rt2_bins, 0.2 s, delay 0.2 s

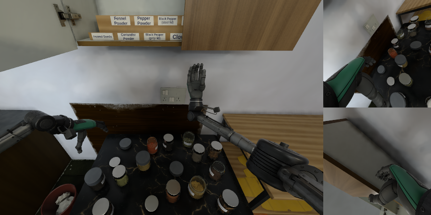R 647 -183 1302, -5 1 100, 100 -3 5, 56, tips 15 12 125, 21 82 125, 4 82 126, -13 83 122, -28 85 109. L 455 304 1045, 0 0 -100, -88 47 0, 96, tips 15 20 118, 21 -114 119, 4 -114 121, -13 -114 117, -28 -111 97. Base. Head 0 36. Camera 91 1 1489, 81 0 -59, 0 -100 0

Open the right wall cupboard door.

0 135 130 145 128 128 128 107 128 128 128 128 128 128 128 128 128 128 128 128 128 128 128 128 128 128 128 128 128 0 128 128 128 128 128 128 128 128 128 128 128 128 128 128 128 128 128 128 128 128
